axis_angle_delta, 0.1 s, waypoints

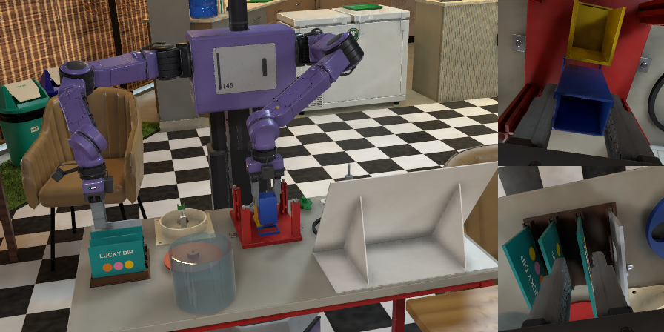R 525 -474 132, 5 0 -100, -100 1 -5, 26. L 487 -28 113, -1 1 -100, 2 100 1, 49. Base. Camera 1896 -327 770, -92 17 -36, 20 98 -5

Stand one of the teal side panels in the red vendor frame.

right position: 0.0 0.1 0.1
left position: 0.1 0.0 -0.9; rotation: -0.38 -0.92 0.09 0.8; gripper: 3.9
base: 0.0 0.0 0.0
